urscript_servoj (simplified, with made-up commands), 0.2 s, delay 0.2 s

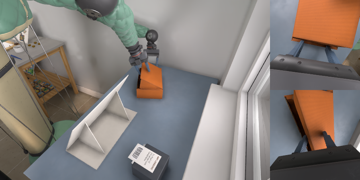R joints 82 12 -126 89 54 -56 16, 767 49 128, 35 -5 -93, 93 -12 36, 53. L joints 42 32 -59 72 76 -70 -71, 826 174 85, -6 -42 -90, -99 13 0, 75. Torso joints 924. Base. Camera 695 -821 700, 1 77 -64, 100 -4 -4
right: servoj([1.4253, 0.2163, -2.1921, 1.5552, 0.9459, -0.9756, 0.2723])
right: rq_move(132)
left: servoj([0.7375, 0.5558, -1.0328, 1.2637, 1.3294, -1.2143, -1.2410])
left: rq_move(82)
set_torso([0.924])
set_base([0.000, 0.000, 0.0000])

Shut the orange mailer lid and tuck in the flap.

right: servoj([1.3550, 0.2209, -2.1782, 1.5902, 0.7089, -1.0656, 0.4120])
right: rq_move(81)
left: servoj([0.7353, 0.5527, -1.0375, 1.2582, 1.3224, -1.2104, -1.2422])
set_base([0.000, 0.000, -0.0001])
